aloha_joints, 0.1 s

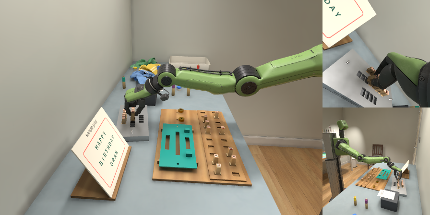R joints 58 29 36 -52 -5, 705 -536 64, 2 -33 -94, 94 -32 13, 1, tips 15 35 124, 16 57 125, 7 45 62, -10 43 56. Torso joints 616. Base. Camera 927 273 482, -36 -83 -42, -92 38 3
[1.020, 0.501, 0.634, -0.909, -0.082, 0.02, 0.015, 0.035, 0.124, 0.016, 0.057, 0.125, 0.007, 0.045, 0.062, -0.010, 0.043, 0.056, 0.616, 0.000, 0.000, 0.000]

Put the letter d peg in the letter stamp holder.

[1.019, 0.499, 0.618, -0.889, -0.081, 0.00, 0.016, 0.048, 0.119, 0.018, 0.045, 0.120, 0.007, 0.045, 0.062, -0.010, 0.043, 0.056, 0.616, 0.000, 0.000, 0.000]
